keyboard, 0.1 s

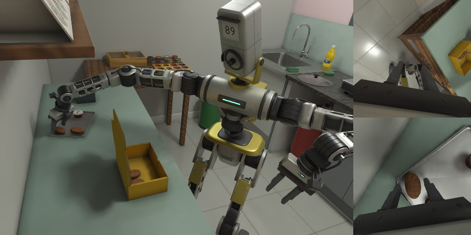R -532 704 1077, -35 93 14, 39 1 92, 56. L 344 557 557, -39 92 8, -78 -38 50, 44. Base. Camera 742, 4 49 87, 100 -7 0

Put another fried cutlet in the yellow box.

R> a1 f1
